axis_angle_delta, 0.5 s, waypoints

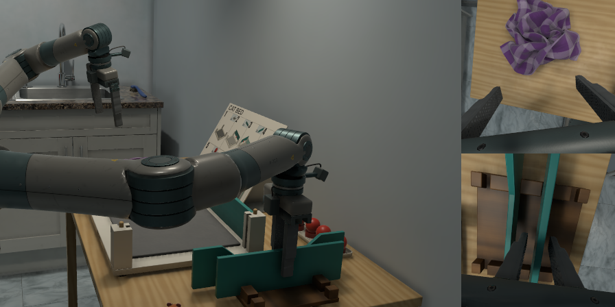R 705 -371 61, 1 0 -100, 0 -100 0, 37. L 478 433 238, 16 18 -97, 29 -95 -13, 128. Base. Camera 192 -1275 565, 38 89 -25, 93 -38 5

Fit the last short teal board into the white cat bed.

right position: 0.0 0.1 -0.2; gripper: 0.0
left position: 0.0 0.0 0.0
base: 0.0 0.0 0.0
